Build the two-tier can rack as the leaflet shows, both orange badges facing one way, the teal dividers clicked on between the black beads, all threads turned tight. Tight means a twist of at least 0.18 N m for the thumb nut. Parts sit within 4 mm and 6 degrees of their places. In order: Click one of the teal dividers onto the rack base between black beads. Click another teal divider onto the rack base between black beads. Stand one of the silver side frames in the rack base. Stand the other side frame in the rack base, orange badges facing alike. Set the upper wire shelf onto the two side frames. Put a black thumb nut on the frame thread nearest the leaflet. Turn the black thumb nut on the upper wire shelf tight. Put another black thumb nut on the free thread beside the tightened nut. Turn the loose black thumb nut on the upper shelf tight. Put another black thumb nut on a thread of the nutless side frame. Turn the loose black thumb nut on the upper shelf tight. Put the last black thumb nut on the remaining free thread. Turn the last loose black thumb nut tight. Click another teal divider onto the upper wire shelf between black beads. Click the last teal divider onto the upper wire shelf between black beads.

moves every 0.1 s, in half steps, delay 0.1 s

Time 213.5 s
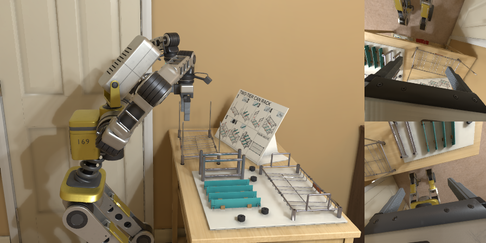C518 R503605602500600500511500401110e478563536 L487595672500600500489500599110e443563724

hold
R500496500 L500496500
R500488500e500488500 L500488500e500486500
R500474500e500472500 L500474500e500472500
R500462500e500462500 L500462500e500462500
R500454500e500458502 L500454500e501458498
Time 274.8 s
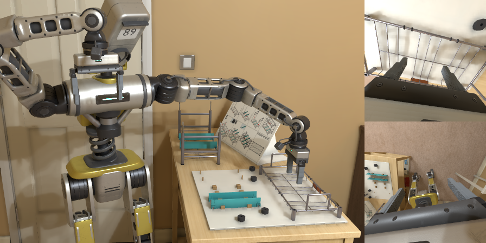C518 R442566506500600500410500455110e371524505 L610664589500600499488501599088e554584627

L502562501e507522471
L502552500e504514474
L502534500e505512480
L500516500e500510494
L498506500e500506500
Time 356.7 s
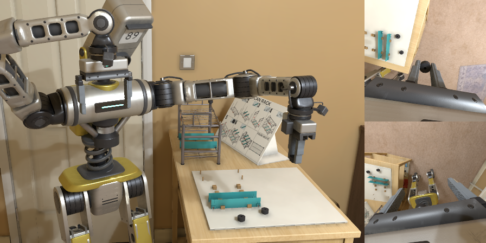C518 R453566486500600500416500445110e383525477 L584608510500600501524500403026e555567574

L500500502 B500500575
R500500500 B500500578
B500500579
B500500577
B500500575
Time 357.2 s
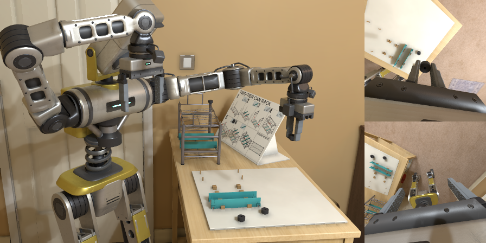C518 R475566496500600500436500423110e411525467 L594608557500600500551500414026e548567610

B500500572
B500500567
B500500561
B500500554
L500500498 B500500545
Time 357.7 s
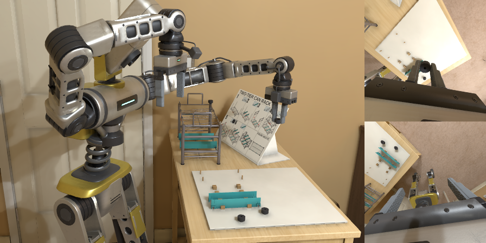C518 R493566511500600500458500409110e438525466 L591608601500600500572500430026e532567640

B500500535
R500500498 L501500498 B500500525
B500500515
R500500498 L501500496
hold
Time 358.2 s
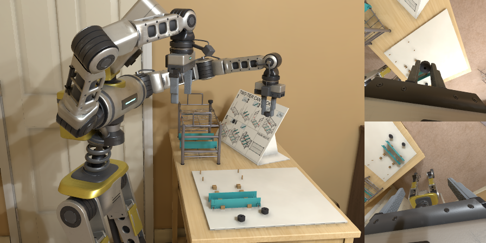C518 R499566519500600500470500405110e450525468 L586608620500600500580500440026e523567652

hold
hold
hold
L488500517500488500500
L473502540500474500500
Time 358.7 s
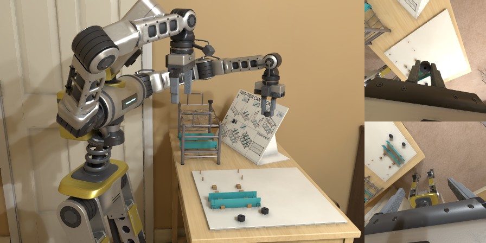C518 R499566519500600500470500405110e450525468 L586608620500600501580501440026e523567651

L455504569500460500500
L440504591500446500500
L431504602498438500500
L428504607499436502500
L426504609500434502500
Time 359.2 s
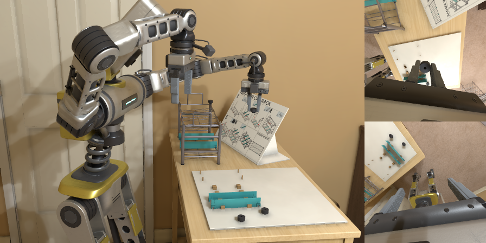C518 R499566519500600500470500405110e450525468 L573609639500600500597500477026e510571670

L426504609500434502500
L428504609500434502500
L428504607500434502500
L428504607500434500500
L428506607500436500500
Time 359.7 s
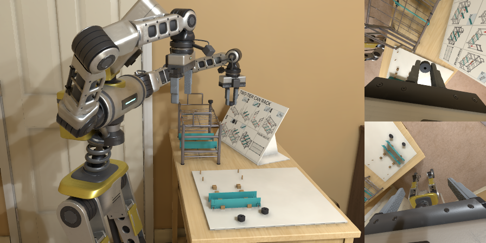C518 R499566519500600500470500405110e450525468 L553610669499600500592501539026e486578686

L428506607500436502500e428526518
L428506607500436502500
L430506606502434501500e431506511
L428506607502434501500e432484509
Re498498500 L428504607500434500500e435468504
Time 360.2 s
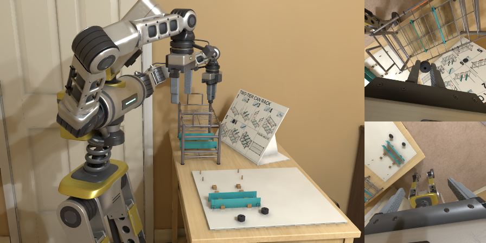C518 R499566519500600500470500405110e450525468 L532612698499600499552501585026e466583691

L430504606500434500500e444456500
L430504606502436500500e454450497
L430504608502436500500e472464497
L428504609502434500500
L430508606500436500500
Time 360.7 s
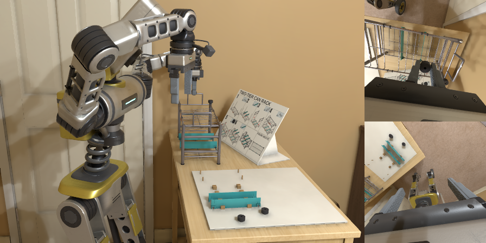C518 R499566519500600500470500405110e450525468 L512613727500600499492501600026e452573691

L437522594500442500500
L449534577502454501500
L470542547502472501500
L488542519500488502500
L499526504
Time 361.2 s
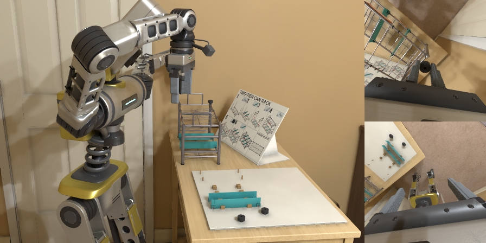C518 R499566519500600500470500405110e450525468 L497620750500600499447501585026e456573691

hold
hold
hold
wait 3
L498514499
L493526498
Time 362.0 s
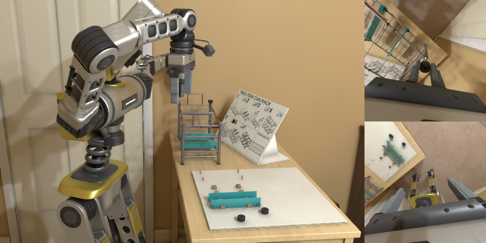C518 R499566519500600500470500405110e450525468 L497623750500600499446500584026e456574691

L493524498
L496514499
L500510502
L502508501
L500506500
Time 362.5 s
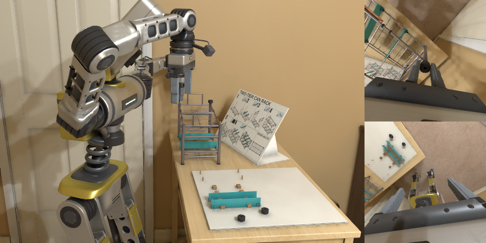C518 R499566519500600500470500405110e450525468 L496628750500600499446500584026e455576691

L500508500
L500512500
L502510500
L502510500
L502508500
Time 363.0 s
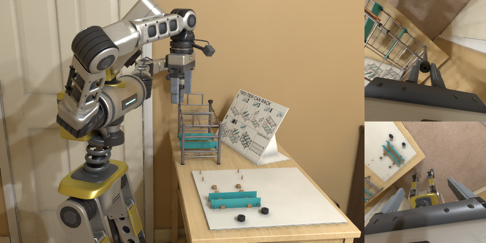C518 R499566519500600500470500405110e450525468 L496630750499600499446500584026e454576691

L502506500
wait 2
L502508500
hold
L502506500
hold
L504506499
L501506498
L500506498
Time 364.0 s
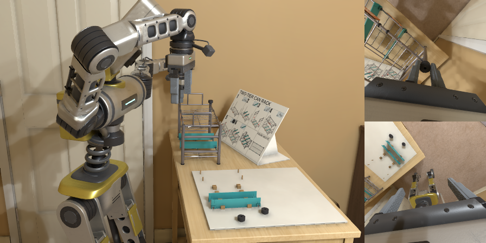C518 R499566519500600500470500405110e450525468 L496631750500600499446500584026e454576691

L500506500
hold
L500506502
hold
L503506503
L505506503
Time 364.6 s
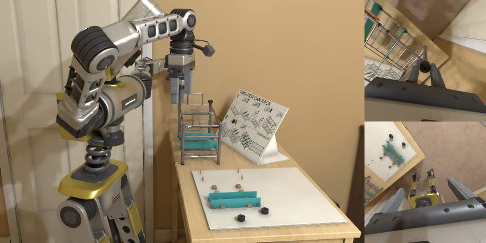C518 R499566519500600500470500405110e450525468 L496631750500600499446500584026e455576691

L504506501
hold
L506506500
hold
L506506499
L505508497
hold
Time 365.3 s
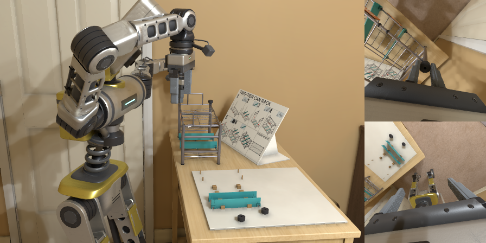C518 R499566519500600500470500405110e450525468 L496631750500600499445500584026e455576691

L503506495
hold
hold
L500506494
L499506496
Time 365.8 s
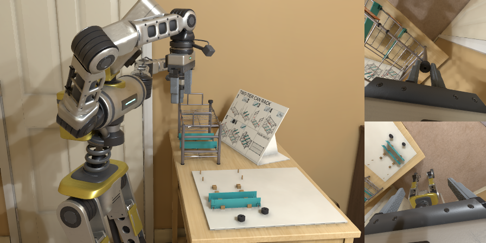C518 R499566519500600500470500405110e450525468 L496631750500600500445500584026e454576691

hold
L498504499
L498506500
L499506502
L499506504
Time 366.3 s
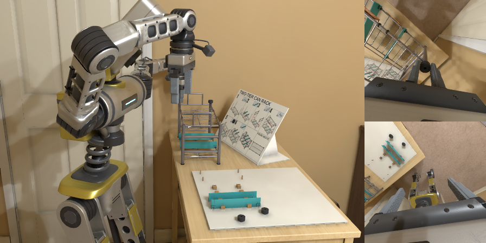C518 R499566519500600500470500405110e450525468 L496631750500600500446500584026e454576691

hold
L501506504500498500500
L500506506
hold
L502508508
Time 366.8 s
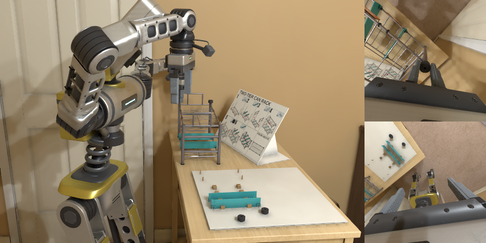C518 R499566519500600500470500405110e450525468 L496631750500600500445500584026e455576691

L504508509
hold
L506508509
L508508506
L511508503
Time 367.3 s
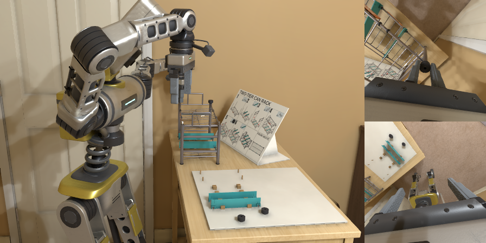C518 R499566518500600500470500405110e450525468 L496631751500600499445500583026e456576691

hold
L515508500
L516508498
L516508496
L511506495500502498500
L509506494
L507506494
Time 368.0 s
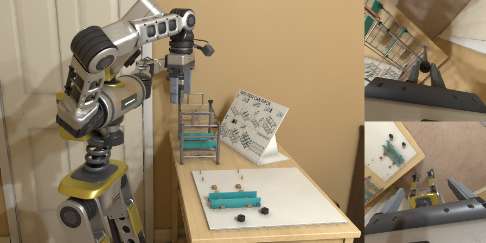C518 R499566519500600500470500405110e450525468 L496631751499600500444500583026e456576692

hold
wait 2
L507502496
L506500499
L504500501498500499500
hold
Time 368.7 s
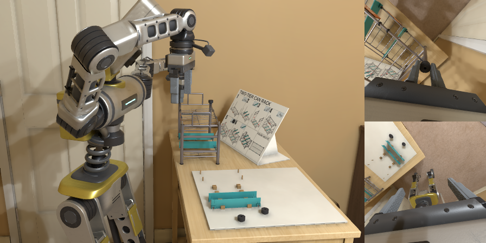C518 R499566519500600500470500405110e450525468 L496631751500600500445500583026e455576691

L502504501
L502506501500498498500
L502508501
hold
L502508500
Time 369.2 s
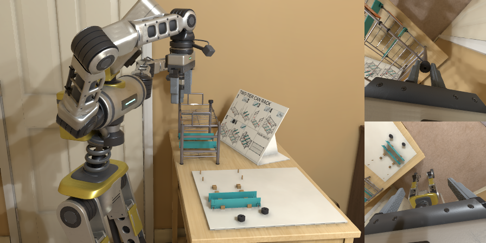C518 R499566519500600500470500405110e450525468 L496631751500600500444500583026e456576691

L502506500
hold
L501506498
L501506496
L500506494
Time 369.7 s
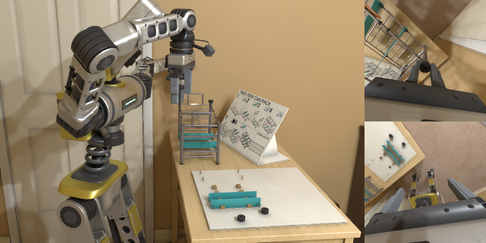C518 R499566519500600500470500405110e450525468 L496631751500600500444500583026e455576691

L498506492
L498506490
L495506489
L498506492
L499504496497502503500
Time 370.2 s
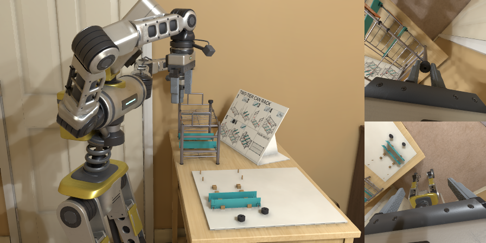C518 R499566519500600500470500405110e450525468 L496631751501600501444500583026e453576691

L502504500
L503506503
L501506506498500500500
hold
L501506504
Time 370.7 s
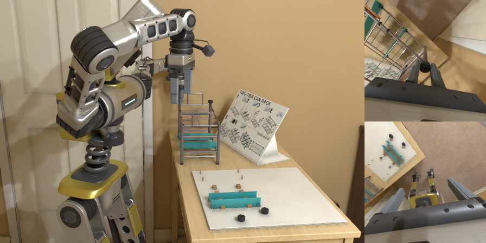C518 R499566518500600500470500405110e450525468 L495631751500600499444500583026e456576691

L500506502
L500508502
L499508504
L497508503
L495506503
hold
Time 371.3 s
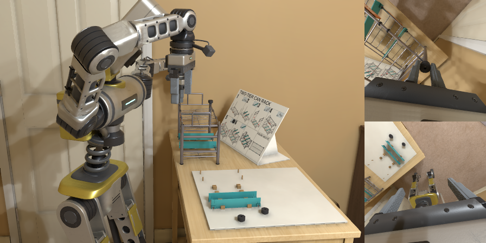C518 R499566519500600500470500405110e450525468 L495631751500600499444500583026e455576691

L491508506
L489506507
L487506507
L488508509
L486508512
L486508512
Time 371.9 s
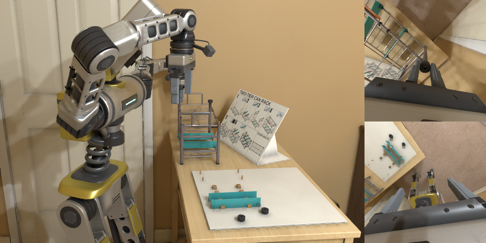C518 R499566518500600500470500405110e450525468 L495631751501600499445501583026e455576691

L490506509
L491504504
L492502502
L494500501500498502500
L494502500
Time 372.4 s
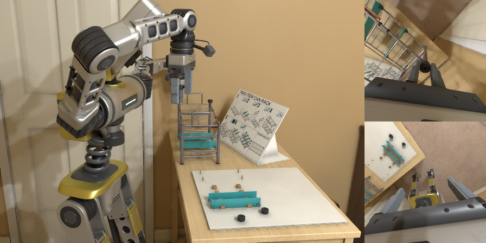C518 R499566519500600500470500405110e450525468 L495631751501600499445501583026e454576691

L496502499
L496504499
hold
L498506499
L498506500500500500500
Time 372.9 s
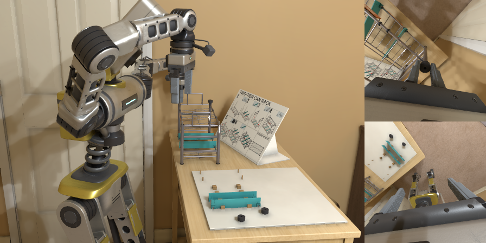C518 R499566519500600500470500405110e450525468 L495631751501600499444501583026e454576691

hold
L494506501
L495506503
L497506505
hold
L496506509
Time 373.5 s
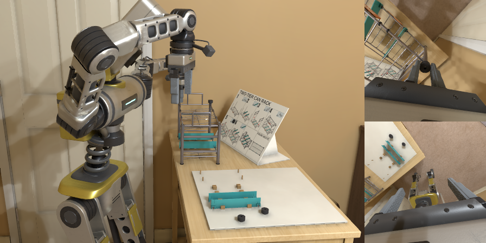C518 R499566519500600500470500405110e450525468 L495631751501600500444501583026e455576691

L499506511
L500506510
L500506510
L503508512
L506508509
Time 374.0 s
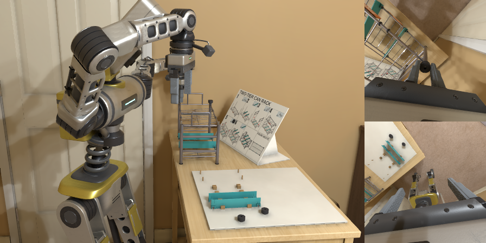C518 R499566519500600500470500405110e450525468 L495631751500600499445501584026e456576691

hold
L510508506
L509508504500500500500
L506508500500506500500
L503508497500510500500
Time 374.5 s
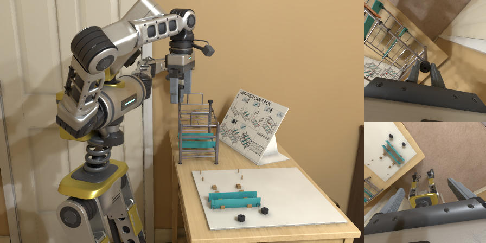C518 R499566519500600500470500405110e450525468 L496631752500600499445501583026e458576692

L501508496500508498500
L501506496
L501506496
L500506498
L500506500498500500500
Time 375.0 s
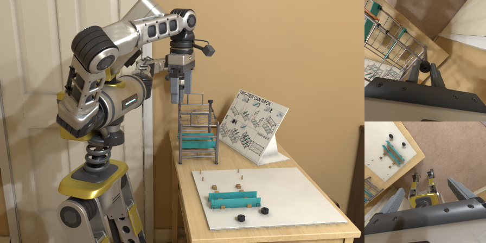C518 R499566519500600500470500405110e450525468 L496631752501600500449500586026e456576691

L501506498
L503506497
L503506495
L505506495
hold
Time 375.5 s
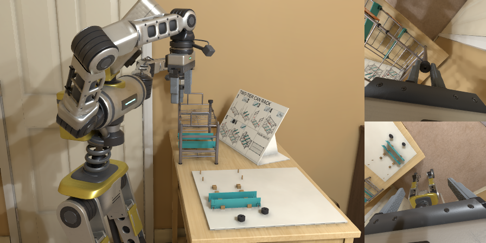C518 R499566519500600500470500405110e450525468 L496631752501600500449500586026e456576691

L508506492
L508506490
L509506487
hold
L508504492
L506504499
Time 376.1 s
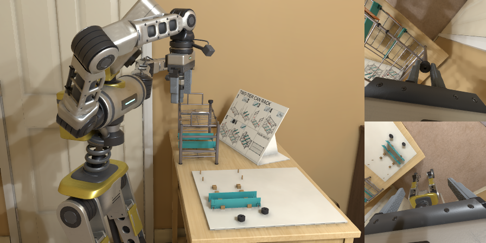C518 R499566519500600500470500405110e450525468 L496631751500600500448500585026e455575691

L507506502498500500500
L505506503
L503506503
hold
L500508502
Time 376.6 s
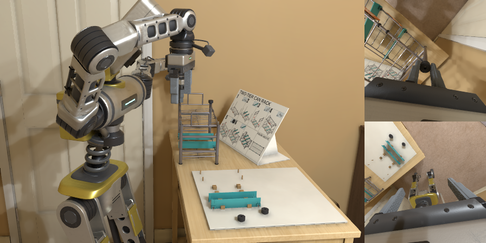C518 R499566519500600500470500405110e450525468 L496631751500600499448500585026e456575691

hold
L500508500
L502506500
hold
L499506496
L499506494
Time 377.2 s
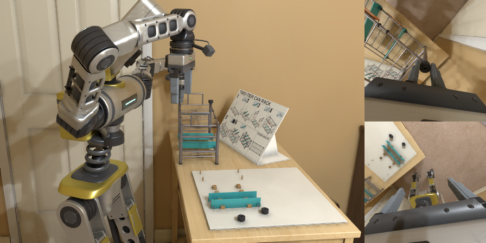C518 R499566519500600500470500405110e450525468 L496631751500600500448500585026e456575691

L498506492
L496506491
hold
L497506495498500500500
L498506499
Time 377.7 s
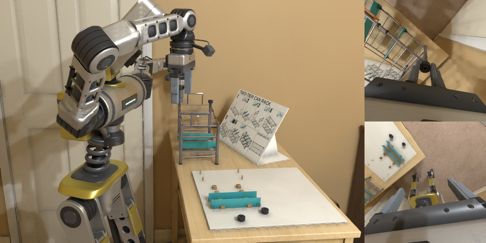C518 R499566519500600500470500405110e450525468 L495631751501600500448500585026e454575691

L500506502
L501506504498498500500
hold
L501506504
hold
L500506502
L499508502
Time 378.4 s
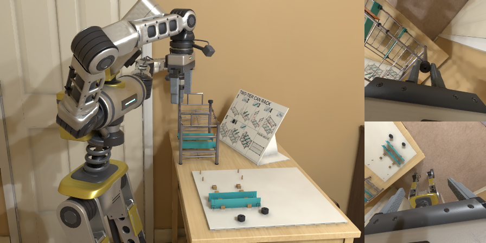C518 R499566519500600500470500405110e450525468 L495631751500600500447500585026e455575691

hold
L497506503
L494506501
L492508502
L490506502
L488506503
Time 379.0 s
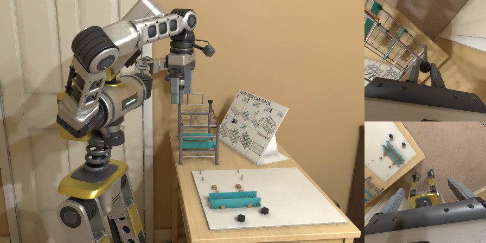C518 R499566519500600500470500405110e450525468 L495631751501600500447501585026e454575691

L488506503
L486508503
L487506505
L487506507
hold
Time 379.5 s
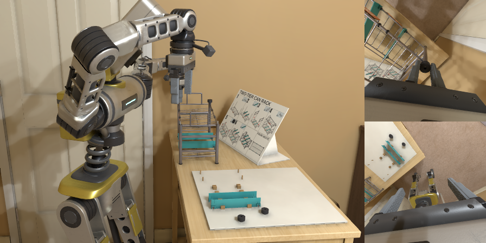C518 R499566519500600500470500405110e450525468 L494631751502600499448502585026e453575691

L490508509
hold
hold
hold
L488508509501548504500
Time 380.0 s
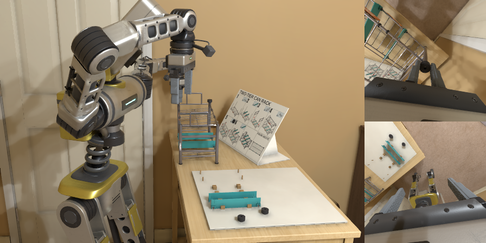C518 R499566518500600500470500405110e450525468 L494631751502600499448502585026e454575691

L488508509501598504500
L490508509503616503500
L492508508502618501500
L490508509500618502500e500506498
L489508507500618502500e500508502
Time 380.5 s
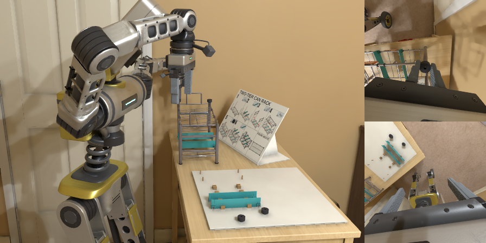C518 R499566518500600500470500405110e450525468 L494631751501600500535500594026e454575691

L491508506501620504500e500504500
L489508507501620504500e502504501
L489508507501618504500e502502501
L489508507501618504500e500502500
L489508505501618504500e500504502
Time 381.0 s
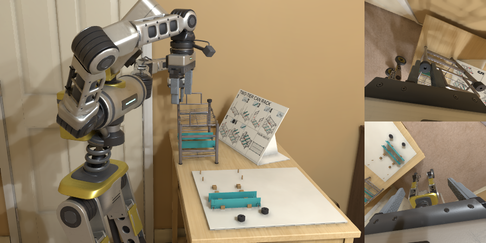C518 R499566518500600500470500405110e450525468 L494631751501600501600499510026e453576691

L489508505501618506500e500504502
L489508507501618506500e502502500
L489508507501620506500e502504500
L487508507501620504500
L489508507501618504500
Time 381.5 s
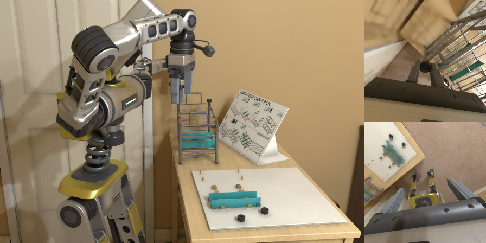C518 R499566518500600500470500405110e450525468 L494631751502600500552499415026e453577691

L489510507503618503500
L490510509503618503500
L490510509501618504500e502508500
L490510509501618504500
L490510509500618502500
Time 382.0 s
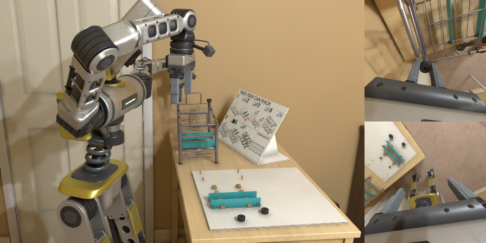C518 R499566518500600500470500405110e450524468 L494631751502600501447501415026e453577691

L490510509500618502500
L490510509501618504500
L490510509501612504500e504506499
L488510509501570504500
L488510509501524504500
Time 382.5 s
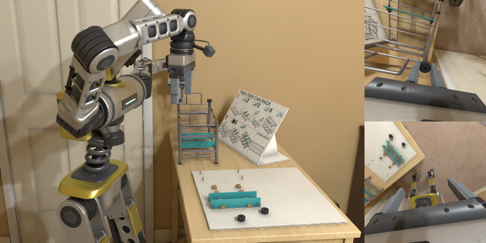C518 R499566518500600500470500405110e450525468 L494631751502600499400502503026e453577691

hold
hold
L501504504500500500500
hold
hold
hold
